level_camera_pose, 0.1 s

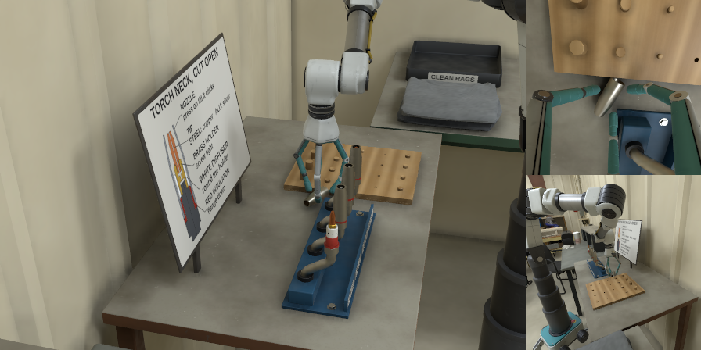R 116 840 1448, 0 100 0, 76 0 -65, 51, tips 0 -32 199, 27 16 199, -28 16 199. Base. Camera 869, -1 48 88, 100 2 0
R529710612500600500576500435051t500500500i500500500m500500500 B500500500

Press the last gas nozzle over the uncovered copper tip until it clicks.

hold
